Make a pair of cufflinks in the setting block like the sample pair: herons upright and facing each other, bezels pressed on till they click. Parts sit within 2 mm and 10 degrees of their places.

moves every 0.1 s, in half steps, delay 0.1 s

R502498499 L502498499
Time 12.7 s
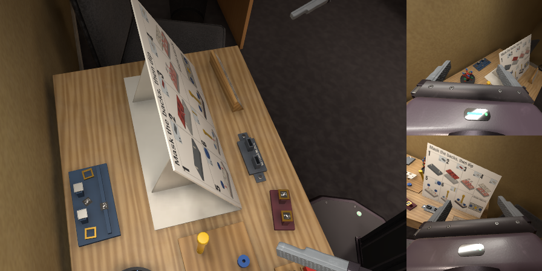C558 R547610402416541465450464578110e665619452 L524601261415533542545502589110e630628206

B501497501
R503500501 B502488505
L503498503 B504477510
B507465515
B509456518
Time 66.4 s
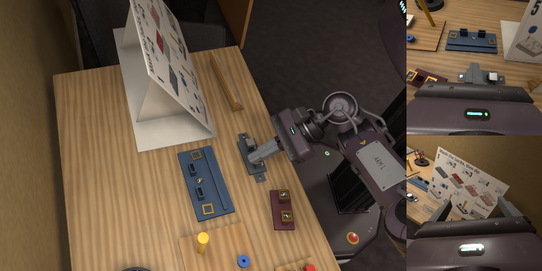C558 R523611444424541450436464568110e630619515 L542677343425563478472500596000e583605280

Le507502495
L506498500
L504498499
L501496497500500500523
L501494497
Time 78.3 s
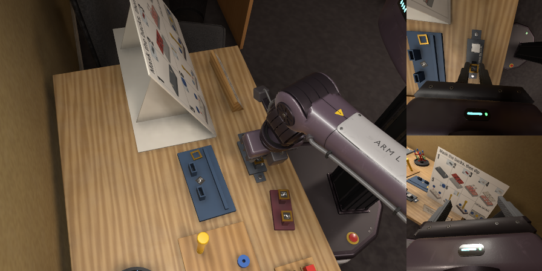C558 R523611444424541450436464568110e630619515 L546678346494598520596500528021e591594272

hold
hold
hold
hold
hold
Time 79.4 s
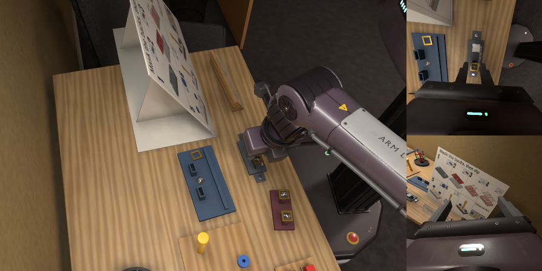C558 R523611444424541450436464568110e630619515 L545674345494598520596500528027e591593272

L487490499515456505500
L485496500519442510500
L480498497519434514500
L474498495519432516500
L470500495518432519500
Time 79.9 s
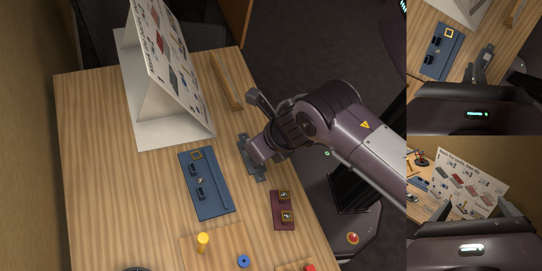C558 R523611444424541450436464568110e630619515 L540672345474593527572500569007e599595267

L467502492513432523500e512512493
L468502489511432523500e498512505
L470500488508432525500e476514516
L471500486505430524500
L472502483501432523500
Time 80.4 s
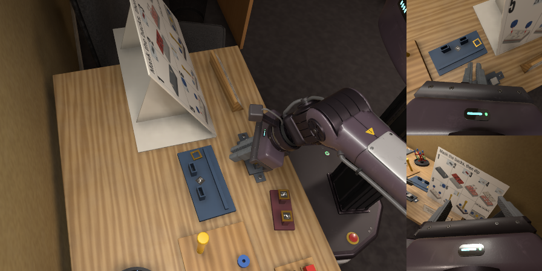C558 R523610444424541450436464568110e630619515 L530672342443581509516500599007e600599267

L474500484499436524500
L483498490497450520500e424542564
L494498500498470512500e433500563
L500500500498478507500e423426571
L497498493497478508500e419386588
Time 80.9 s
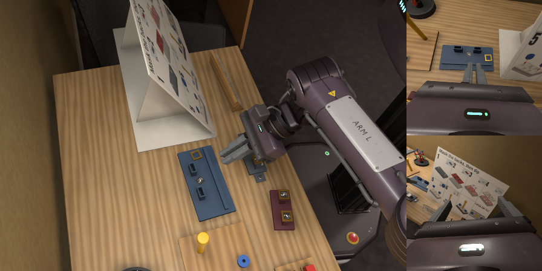C558 R523611444424541450436464568110e630619515 L526673341432571481471499596007e582605281

L497498488494476507500e431394603
L495500487494476507500e448420602
L493506488497476508500e463448592
L493512488498480505500e476472574
L495514493e487488544
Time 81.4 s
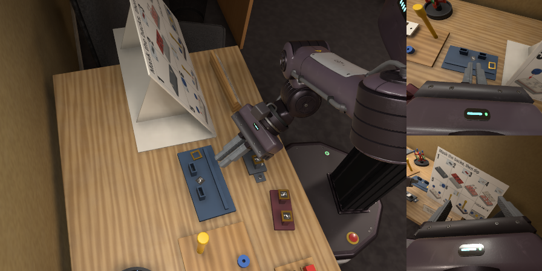C558 R523611445424541450436464568110e630619515 L523674338433565464452500588007e566581306

L499512496e495496519
L504508499500500500500
L504502499
hold
hold
hold
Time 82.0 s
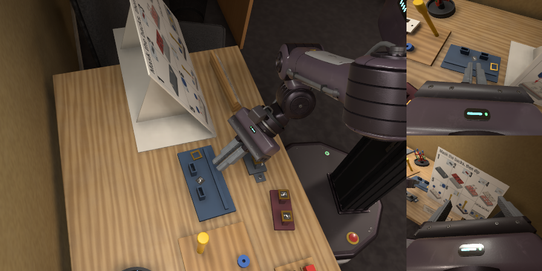C558 R523611445424541450436464568110e630619515 L523676338434564462450500587007e564579313

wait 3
L493502492e501488504
L480508487
L469512480
L466514475
L474516478
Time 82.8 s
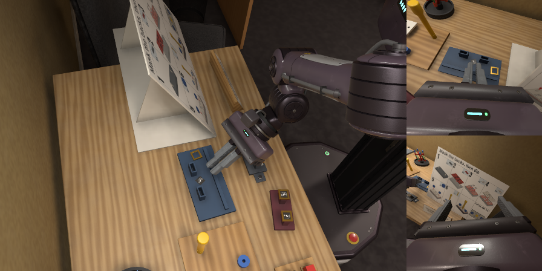C558 R523611445424541450436464568110e630619515 L518678335434564462450500587007e564578312

L486518486e502518484
L494518496
L500516500
L502510499
hold
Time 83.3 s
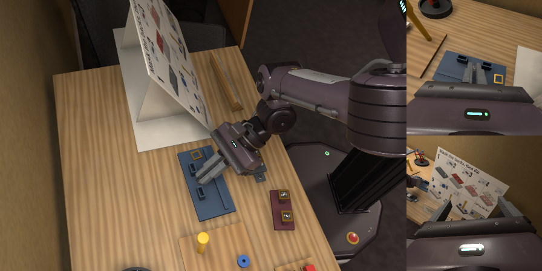C558 R523611445424541450436464568110e630619515 L514682332434564462450500587007e564582309

hold
hold
L507502497
L513502495
L516502492
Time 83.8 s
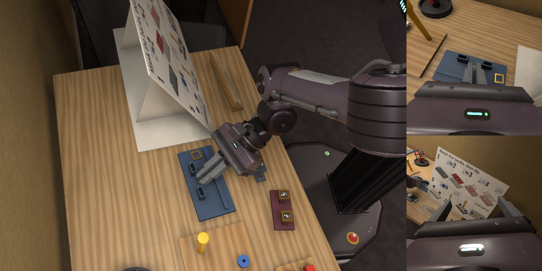C558 R523611445424541450436464568110e630619515 L514683332434564462450500587007e564582309

L517502489
L515502488
L511500485e509508475
L509500486e512512470
L507500486e510508477
